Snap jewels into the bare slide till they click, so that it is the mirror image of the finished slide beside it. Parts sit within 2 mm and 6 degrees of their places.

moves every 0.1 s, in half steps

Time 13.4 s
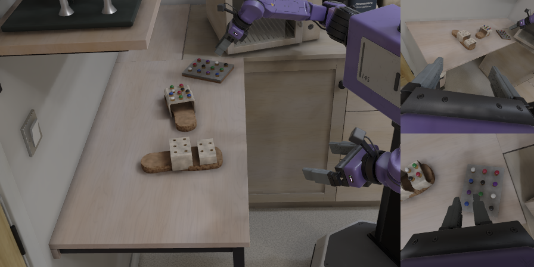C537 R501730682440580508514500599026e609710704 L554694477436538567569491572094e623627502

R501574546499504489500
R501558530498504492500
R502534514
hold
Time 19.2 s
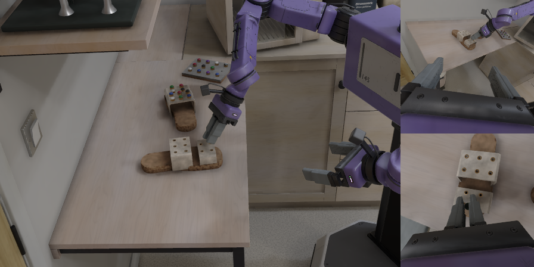C537 R489738557449583476458500591013e534671649 L554694477436538567569491572094e623627502

R501522482
R499520494
R499520498
R498520501500498500500
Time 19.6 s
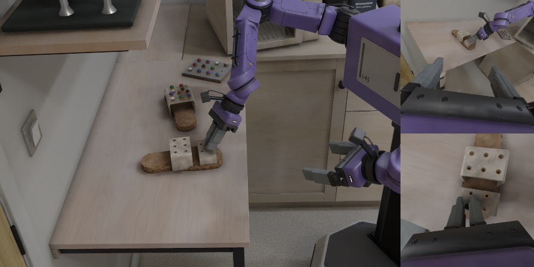C537 R489741554449583476458500591013e533672647 L554694477436538567569491572094e623627502

R498520501
R496524502
R496526502
hold
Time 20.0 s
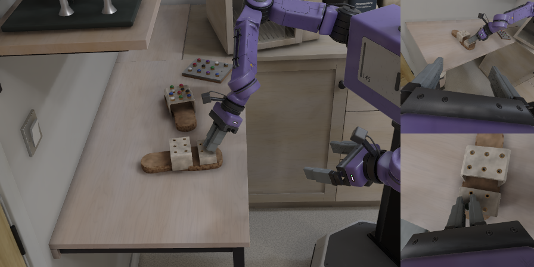C537 R489742554448582475457500590013e533673647 L554694477436538567569492572094e623627502

hold
R498512501
R500502500501500497510
R502500499501500497505
hold
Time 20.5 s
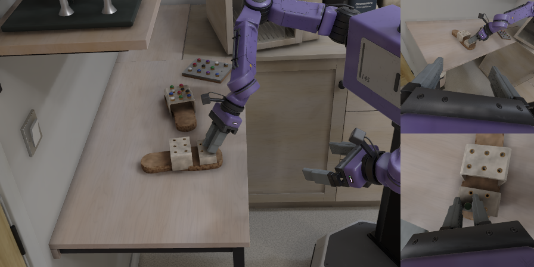C537 R489742554449583476457500590023e533673647 L554694477436538567569491572094e623627502

hold
R503494501
R501480502
R498466505
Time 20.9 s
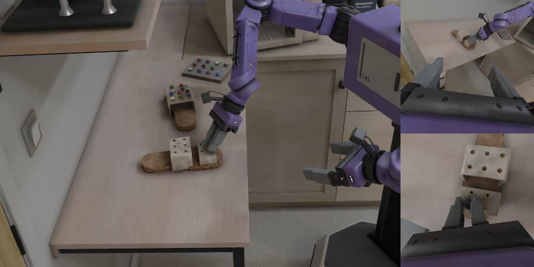C537 R490741554449583476457500590018e533672647 L554694477436538567569491572094e623627502

R495462527500504500500
R495472555500508500507
R491482590500512500500
R490488611500514500500
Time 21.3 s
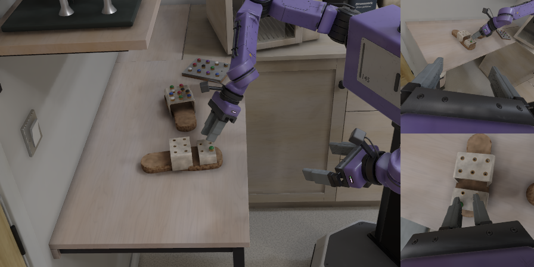C537 R489736562448583477460500592025e536670654 L554694477436538567569491571094e623627502

R486494626500514500500
R487496629500516500500
R486498630500516500500
R487500629501516502500
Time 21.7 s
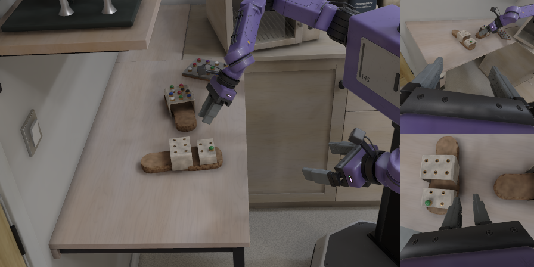C537 R487734581447582481467500595025e543672672 L554694477436538567569491571094e623627502

R486502630503516501500
R486504632502516499500
R485504633502518499500
R486504632500518500500
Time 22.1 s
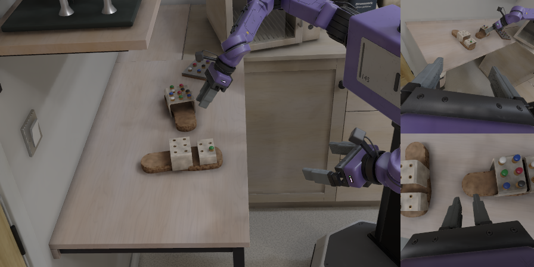C537 R484735607445582487477500597025e554679687 L554694477436538567569491571094e623627502

R486506632501518502500
R488506631501516502500
R486508632500516500500
R486508632502516499500
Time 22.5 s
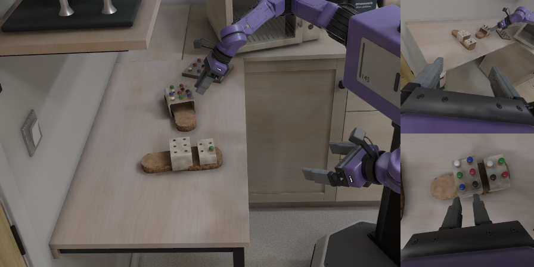C537 R482736630443582492487501599025e567690698 L554694477436538567569491571094e623627502

R485508633502516499500e566546529
R486510630503516501500e564540523
R486510632501518502500e559532519
R487510629501518502500
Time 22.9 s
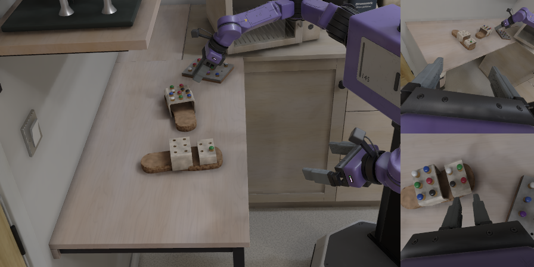C537 R479737652443582498497500600025e579698703 L554694477436538567569491571094e622627502

R488512631500516500500
R487514629500516500500
R487516629500516500500
R486516628501516502500
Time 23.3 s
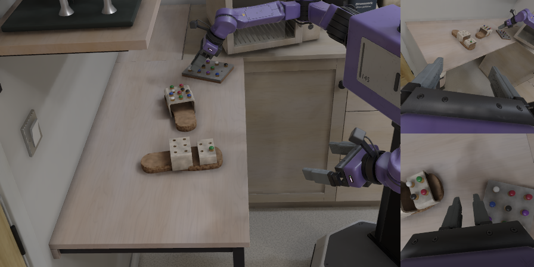C537 R478739673443582502505501600025e587702704 L554694477436538567569491571094e623627502

R488518620503516501500
R490518611503514501500
R491516590503512501500
R494514567500508500500
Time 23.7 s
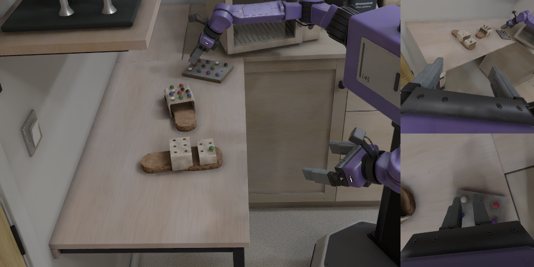C537 R475743695443582509515500599025e589704704 L554694477436538567569491572094e623627502

R496510539500506500500
hold
hold
hold
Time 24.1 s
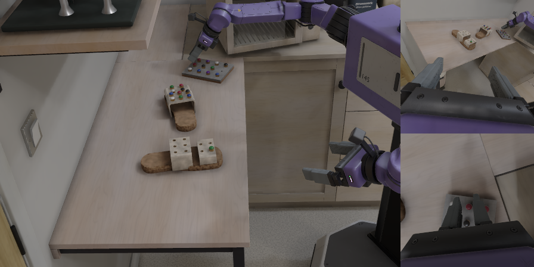C537 R475744700443582510517500598025e589705704 L554694477436538567569491572094e623627502

hold
hold
R500516500
R500530500
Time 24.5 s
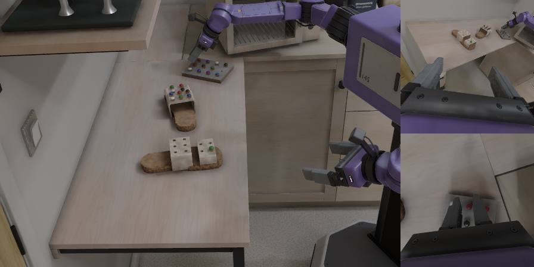C537 R475745700443582510517500598025e589705704 L554694477436538567569491572094e623627502

R500534500
R500526500
R500514500
hold
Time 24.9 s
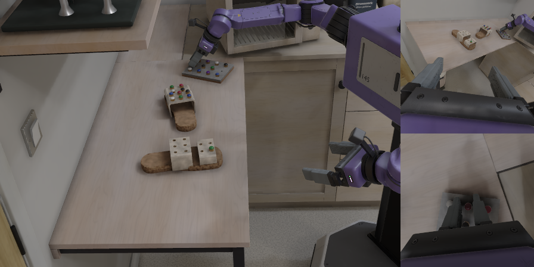C537 R475750700443582510517500598025e590705704 L554694477436538567569491572094e623627502

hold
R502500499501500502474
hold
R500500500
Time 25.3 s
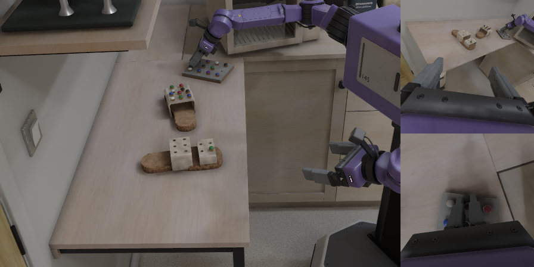C537 R475750700443581510517500598014e590706704 L554694477436538567569491572094e623627502

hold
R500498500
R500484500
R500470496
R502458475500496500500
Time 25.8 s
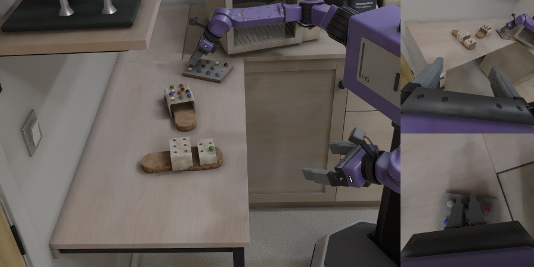C537 R475748700442581510517500598013e590705704 L554694477436538567569491572094e623627502

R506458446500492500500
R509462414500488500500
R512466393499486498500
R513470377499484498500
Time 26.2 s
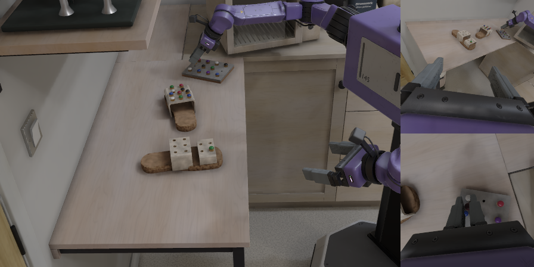C537 R476742690442581508513500599015e589704704 L554694477436538567569491572094e623627502

R513474371499482498500
R514480368500482500500
R514482368500482500500
R515486367500482500500
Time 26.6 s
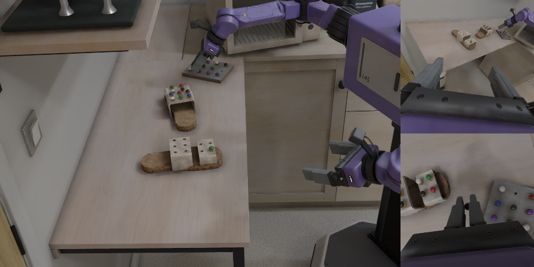C537 R478737665442581501501499600013e584701704 L554694477436538567569491572094e623627502

R515486365498482501500
R515490365497482499500
R515492367499482498500
R514492368499482498500
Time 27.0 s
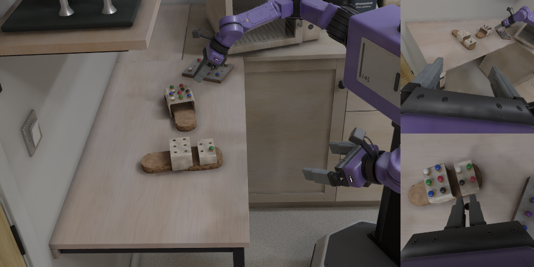C537 R481735645442581496492500600013e574695701 L554694477436538567569491572094e623627502

R514494368500484500500
R515494365498484501500
R515496365498482501500
R515498367498482501500
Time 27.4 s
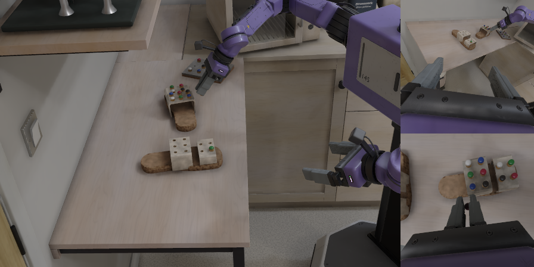C537 R483734618443581489481500598013e561685694 L554694477436538567569491572094e623627502

R515498367500482500500
R515500367500482500500
R515502367500482500500
R514506374498484501500
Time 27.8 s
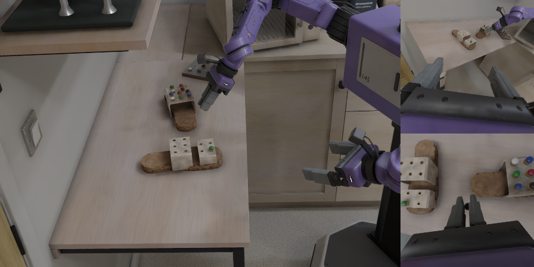C537 R486734595445582484471499596013e548675680 L554694477436538567569491572094e623627502

R512506384498486501500e448478416
R510506407497488499500e461492434
R507506430499490498500
R504504461
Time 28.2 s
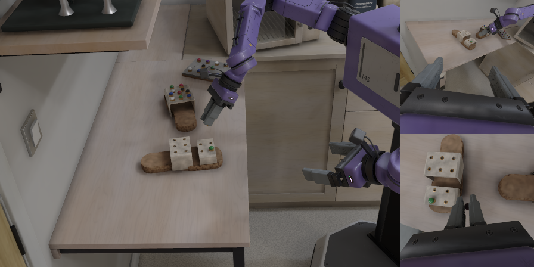C537 R488735577446582479464500593013e540672668 L554694477436538567569491572094e623627502

hold
hold
hold
hold
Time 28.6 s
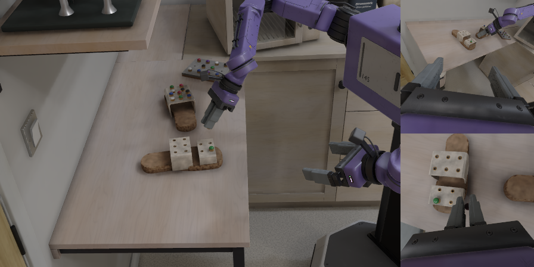C537 R488736575447582479463500593013e540672666 L554694477436538567569491572094e622627502

hold
R501500482
R500502462
R502506446
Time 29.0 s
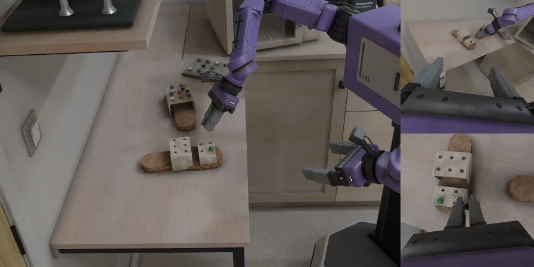C537 R488736572447582479463500593013e539671663 L554694477436538567569491572094e622627502

R503510444499500503500
R502516453
R502520466
R501522482
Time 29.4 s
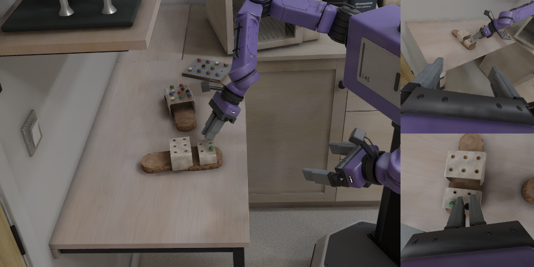C537 R488738564446581479463500593013e536671655 L554694477436538567569491572094e623627502

R501522493
R500522500
R498520501
R496522502
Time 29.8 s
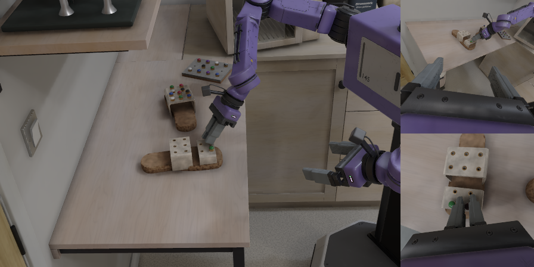C537 R488741563445581478463500593013e535672654 L554694477436538567569491572094e622627502

R497526503
hold
hold
R496526502502500495500
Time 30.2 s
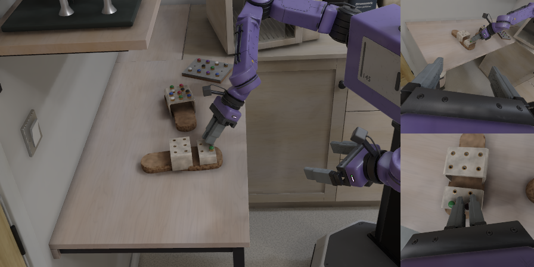C537 R488741563444580477462500593013e535673654 L554694477436538567569492572094e622627502

hold
hold
R498514501
R500502500503500497510
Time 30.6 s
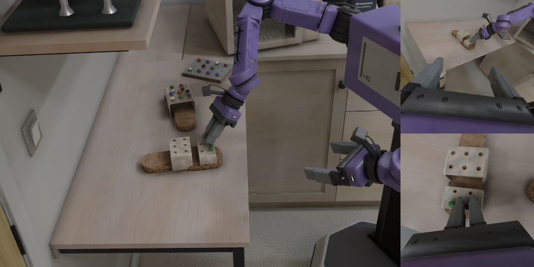C537 R488742563445581478462500593016e535673654 L554694477436538567569491572094e622627502

R502500499503500497505
R499490498
R503478501
R503462505
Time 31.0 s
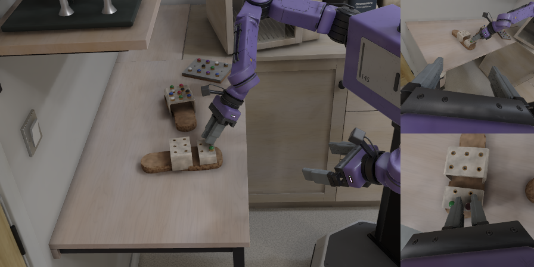C537 R489740563446581478462500593018e535672654 L554694477436538567569491572094e623627502

R498460529498504501500
R492470559500508500507
R484482593500512500500
R481486617500512500500
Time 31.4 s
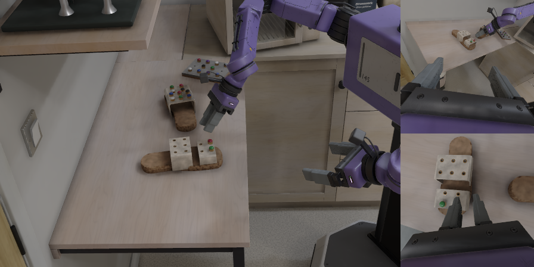C537 R487735574445581481466500594025e538670661 L554694477436538567569491571094e623627502

R481490630500514500500
R481494635500516500500
R481498635500516500500
R479500635500516500500
